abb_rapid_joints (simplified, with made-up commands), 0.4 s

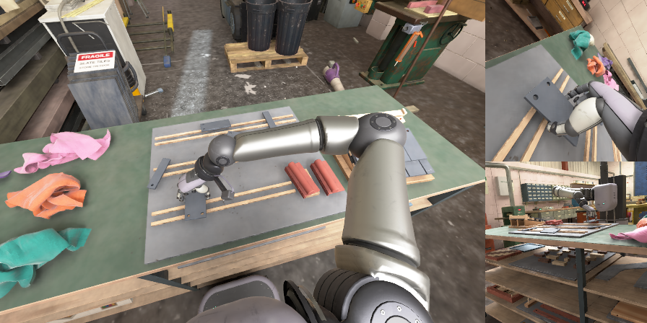R joints 103 39 72 118 -78 -40 -11, 389 54 871, -1 1 -100, 10 99 1, 35, tips 13 7 105, 13 72 105, 5 38 53, -8 34 48. Torso joints 693. Base. Head -14 53. Camera 123 -19 1358, 59 -15 -80, -25 -97 0
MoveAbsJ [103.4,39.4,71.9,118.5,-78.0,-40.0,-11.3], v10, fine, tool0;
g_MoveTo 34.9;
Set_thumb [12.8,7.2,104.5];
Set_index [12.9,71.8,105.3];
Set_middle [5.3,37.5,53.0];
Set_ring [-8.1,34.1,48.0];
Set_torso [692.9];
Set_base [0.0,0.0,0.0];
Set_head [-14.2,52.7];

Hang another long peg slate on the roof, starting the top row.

MoveAbsJ [110.8,52.8,68.2,120.1,-85.9,-42.5,9.3], v300, fine, tool0;
g_MoveTo 20.2;
Set_thumb [13.9,28.2,101.6];
Set_index [14.4,51.3,102.5];
Set_middle [5.3,37.4,53.0];
Set_ring [-9.1,35.9,46.5];
